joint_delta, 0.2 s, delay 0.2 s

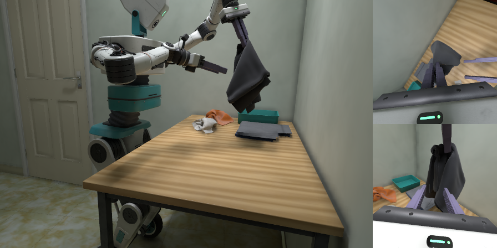R joints 77 44 -72 138 -151 56 62, 469 25 1113, 69 67 -27, 69 -72 0, 58. L joints 121 17 -80 69 92 -101 9, 564 84 1231, 42 -3 -91, -63 -72 -27, 8. Torso joints 341. Base. Camera 758 -1074 1120, -37 90 -22, 92 38 2

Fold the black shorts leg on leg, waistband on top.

R482412489476421572536500 L501501501502500500501498
